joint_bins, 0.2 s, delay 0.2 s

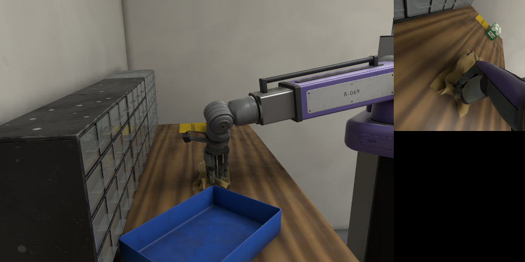R joints 36 82 72 -29 -87 102, 445 -392 23, 10 10 -99, -70 -70 -14, 0, tips 15 41 123, 21 53 121, 4 51 124, -13 48 120, -28 50 106. Torso joints 673. Camera 1093 163 423, -70 -66 -28, -68 73 -3

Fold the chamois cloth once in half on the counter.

127 129 128 128 127 128 99 128 126 128 128 131 128 128 131 128 128 133 128 128 129 128 128
